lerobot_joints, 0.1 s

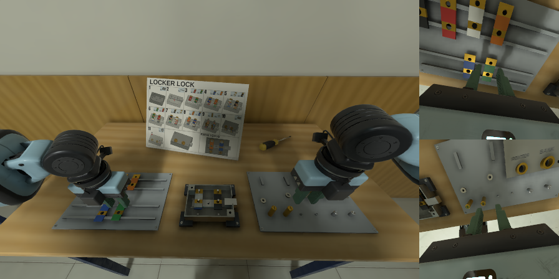R joints 135 59 -98 131 100 -89 71, 383 -241 103, 0 0 -100, 1 -100 0, 29. L joints 118 63 -92 129 87 -88 66, 402 268 39, 0 1 -100, 0 -100 -1, 34. Torso joints 382. Base. Head 0 40. Camera 208 0 444, 77 0 -64, 0 -100 0
{"right_j1.pos": 134.9, "right_j2.pos": 59.4, "right_j3.pos": -98.4, "right_j4.pos": 131.5, "right_j5.pos": 99.7, "right_j6.pos": -88.7, "right_j7.pos": 70.8, "right_grip.pos": 26, "left_j1.pos": 117.8, "left_j2.pos": 62.7, "left_j3.pos": -91.9, "left_j4.pos": 128.5, "left_j5.pos": 87.4, "left_j6.pos": -88.5, "left_j7.pos": 65.7, "left_grip.pos": 31, "t1.pos": 381.9, "forward.pos": 0.0, "left.pos": 0.0, "turn_left.pos": 0.0, "pan.pos": 0.1, "tilt.pos": 40.0}

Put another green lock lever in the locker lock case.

{"right_j1.pos": 134.9, "right_j2.pos": 59.4, "right_j3.pos": -98.4, "right_j4.pos": 131.5, "right_j5.pos": 99.7, "right_j6.pos": -88.7, "right_j7.pos": 70.8, "right_grip.pos": 26, "left_j1.pos": 117.5, "left_j2.pos": 62.7, "left_j3.pos": -92.0, "left_j4.pos": 128.5, "left_j5.pos": 87.1, "left_j6.pos": -88.3, "left_j7.pos": 65.7, "left_grip.pos": 31, "t1.pos": 381.9, "forward.pos": -0.1, "left.pos": -0.1, "turn_left.pos": 0.0, "pan.pos": 0.1, "tilt.pos": 40.1}
